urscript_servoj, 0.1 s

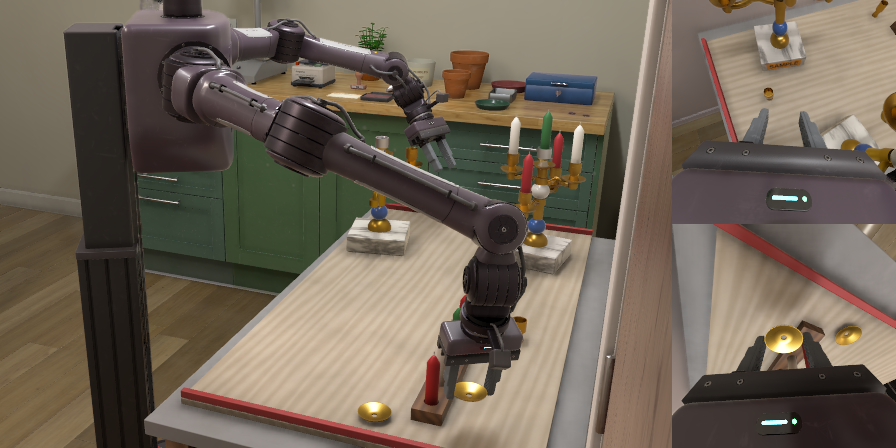R joints 84 63 -113 52 -68 30 -10, 470 -533 88, 0 26 -97, -100 -2 0, 54. L joints 88 50 -104 58 -45 34 -125, 673 319 192, 35 -52 -78, -83 -56 0, 44. Torso joints 757. Base. Camera 101 -1523 729, 15 93 -34, 99 -16 1
servoj([1.4628, 1.1010, -1.9660, 0.9026, -1.1825, 0.5153, -0.1683]) # right
rq_move(131) # right
servoj([1.5403, 0.8731, -1.8225, 1.0144, -0.7769, 0.5880, -2.1898]) # left
rq_move(153) # left
set_torso([0.757])
set_base([0.000, 0.000, 0.0000])

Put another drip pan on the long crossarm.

servoj([1.5608, 1.0831, -1.9395, 0.9445, -1.2851, 0.4747, -0.1257]) # right
rq_move(154) # right
servoj([1.5402, 0.8724, -1.8228, 1.0134, -0.7769, 0.5884, -2.1899]) # left
set_base([0.000, 0.000, -0.0004])
